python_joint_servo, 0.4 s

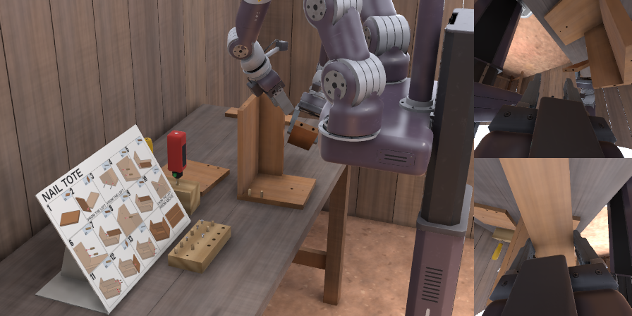R joints 54 50 39 83 44 46 -20, 302 -335 883, 15 63 -76, -94 -15 -31, 75. L joints -28 25 19 109 52 46 30, 294 -83 1069, -35 -45 -82, 72 -69 7, 47. Torso joints 823. Base. Camera -186 1461 1663, 33 -84 -42, -93 -37 0
right.servo_j([0.940, 0.867, 0.682, 1.455, 0.760, 0.797, -0.350])
right.gripper.move(0.075)
left.servo_j([-0.497, 0.440, 0.333, 1.910, 0.905, 0.806, 0.525])
left.gripper.move(0.047)
torso.move(0.823)
base.move(0.000, 0.000, 0.000)

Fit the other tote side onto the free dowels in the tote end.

right.servo_j([1.081, 0.836, 0.737, 1.545, 0.857, 0.841, -0.323])
right.gripper.move(0.065)
left.servo_j([-0.607, 0.455, 0.354, 1.828, 0.882, 0.800, 0.207])
left.gripper.move(0.050)
